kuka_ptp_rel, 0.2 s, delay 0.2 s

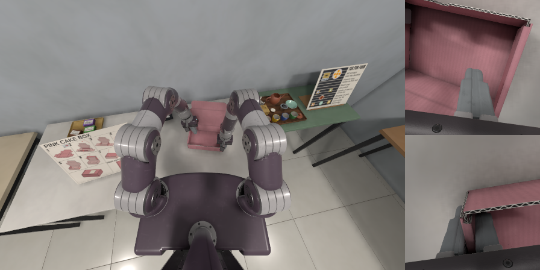R joints -9 51 32 90 -7 10 22, 403 -141 28, -4 -3 -100, 10 99 -3, 13. L joints -9 46 35 68 31 39 -21, 476 47 108, -11 -30 -95, 8 95 -31, 0. Torso joints 789. Base. Head 0 60. Camera 10 0 868, 50 0 -87, 0 -100 0

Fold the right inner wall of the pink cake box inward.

R: PTP_REL {A1 -0.04, A2 -0.06, A3 0.05, A4 0.02, A5 -0.10, A6 -0.03, A7 0.14}
R: GRIP(7.0)
L: PTP_REL {A1 -3.24, A2 2.67, A3 0.48, A4 -3.82, A5 8.55, A6 0.61, A7 -3.51}
